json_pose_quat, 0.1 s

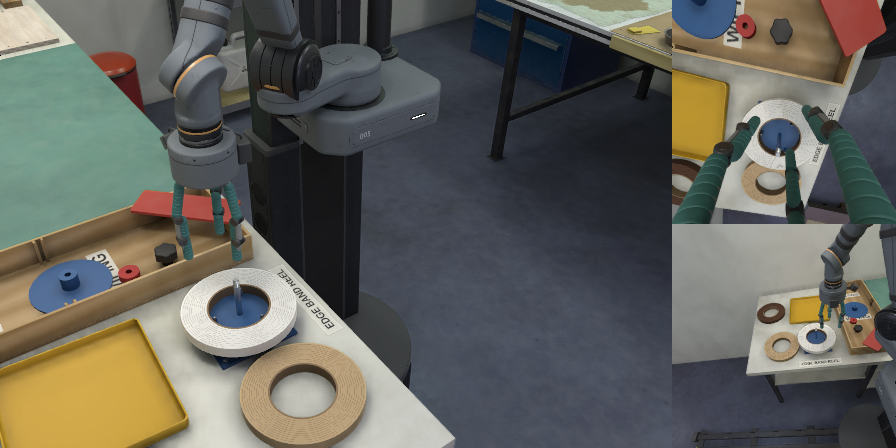R 230 -380 137, 0 -1 -100, -81 59 -1, 75. Base. Camera 1052 -700 833, -66 45 -61, 56 83 0
{"arm": {"position": [0.230, -0.380, 0.137], "rotation": [0.001, 0.454, -0.891, 0.006], "gripper": 0.075}, "base": [0.000, 0.000, 0.000]}

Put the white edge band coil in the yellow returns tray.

{"arm": {"position": [0.266, -0.340, 0.135], "rotation": [-0.002, 0.461, -0.888, 0.004]}}
